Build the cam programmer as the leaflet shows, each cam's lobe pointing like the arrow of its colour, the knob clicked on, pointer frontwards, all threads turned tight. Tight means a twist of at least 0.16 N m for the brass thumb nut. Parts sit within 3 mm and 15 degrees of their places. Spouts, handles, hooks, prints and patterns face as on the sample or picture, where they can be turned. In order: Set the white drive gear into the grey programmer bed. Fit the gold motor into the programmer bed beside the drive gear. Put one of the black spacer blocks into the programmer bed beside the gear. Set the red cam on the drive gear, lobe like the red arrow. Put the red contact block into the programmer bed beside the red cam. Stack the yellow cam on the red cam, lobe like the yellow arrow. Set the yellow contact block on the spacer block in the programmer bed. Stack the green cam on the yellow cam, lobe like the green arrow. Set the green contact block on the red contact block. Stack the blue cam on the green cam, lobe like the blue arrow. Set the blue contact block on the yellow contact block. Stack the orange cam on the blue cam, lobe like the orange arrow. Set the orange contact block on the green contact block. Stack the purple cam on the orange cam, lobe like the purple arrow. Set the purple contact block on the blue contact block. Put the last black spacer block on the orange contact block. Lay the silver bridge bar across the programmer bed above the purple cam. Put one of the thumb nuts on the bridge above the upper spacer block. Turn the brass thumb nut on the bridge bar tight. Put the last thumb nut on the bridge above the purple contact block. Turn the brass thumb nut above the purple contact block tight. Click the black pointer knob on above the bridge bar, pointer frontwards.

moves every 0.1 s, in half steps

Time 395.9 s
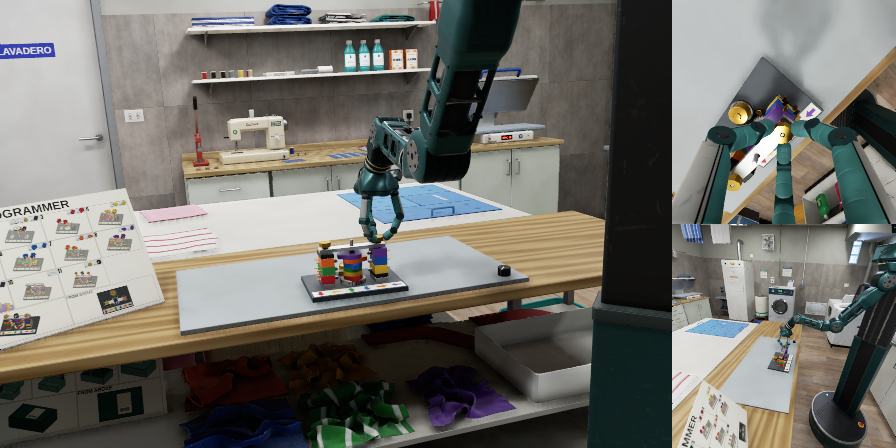C514 R519590574500600500537500407024t500478653i516509652m483510653e540536493

Rt500495499i505503500m495503499
Ri506503500m494504499
Rt500497500i505503501m493504500
Rm497502501
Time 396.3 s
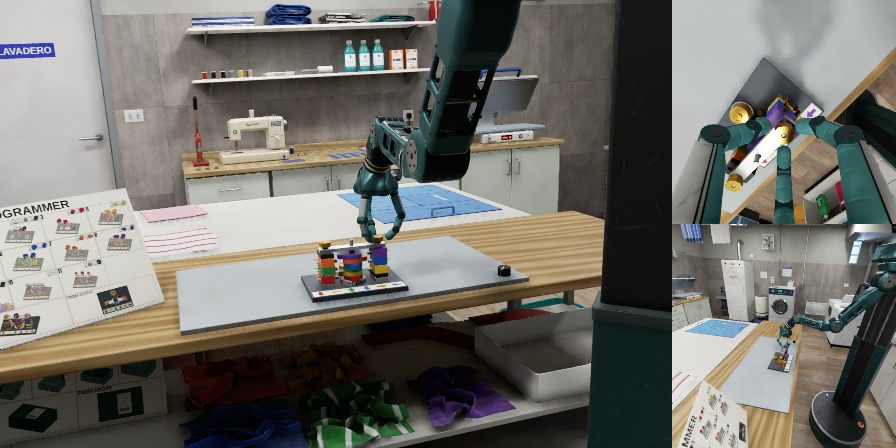C514 R519590575500600500537500407036t500473652i522513652m477513652e540536494

hold
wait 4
R499504498
hold
hold
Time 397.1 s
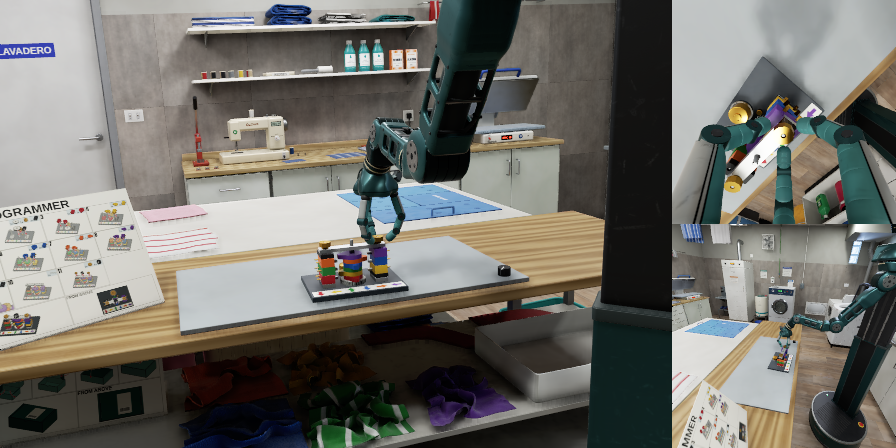C514 R519591574500600500537500407037t500473652i522513652m477514653e539536493

hold
R500488500
R500474500t500498500i502501500m499501500
R502460499
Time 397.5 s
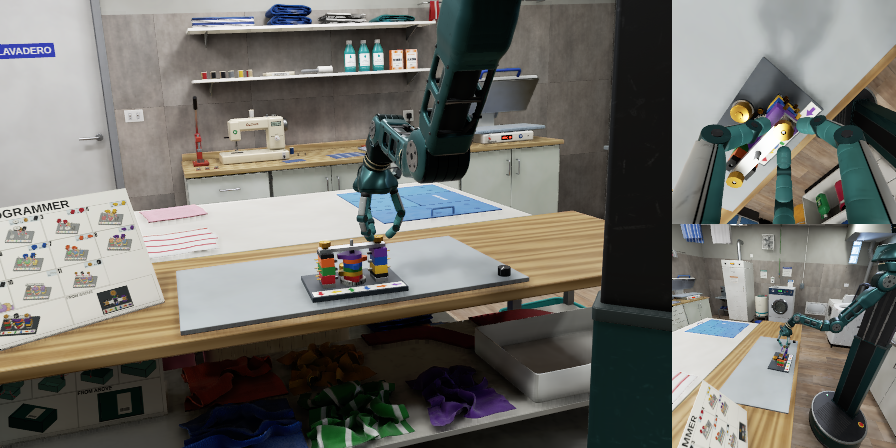C514 R519588574500600500537500407037t500473652i523513652m476514653e539536494

R502452499
R500456500
R500468500
R500486500
